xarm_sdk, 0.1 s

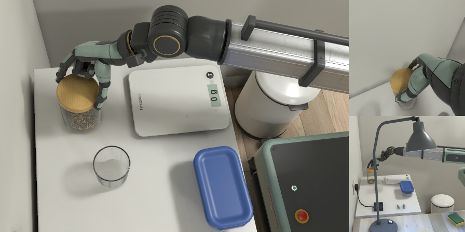R 878 -167 124, 39 42 -82, 74 -68 0, 57, tips 18 -2 124, 16 95 126, 6 45 63, -10 43 56. Camera 844 260 923, -17 -40 -90, -98 15 12
arm.set_servo_cartesian([877.7, -166.6, 124.1, 179.7, -35.1, 47.6])
arm.set_gripper_position(503)
arm.move_thumb(17.9, -1.9, 124.4)
arm.move_index(16.4, 95.1, 125.6)
arm.move_middle(6.3, 44.8, 62.8)
arm.move_ring(-10.3, 43.0, 55.5)

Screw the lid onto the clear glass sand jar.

arm.set_servo_cartesian([878.2, -166.4, 123.7, 179.7, -35.1, 47.6])
arm.set_gripper_position(545)
arm.move_thumb(17.9, -6.9, 124.4)
arm.move_index(16.4, 100.1, 125.6)
arm.move_middle(6.3, 44.8, 63.8)
arm.move_ring(-10.2, 43.1, 55.5)
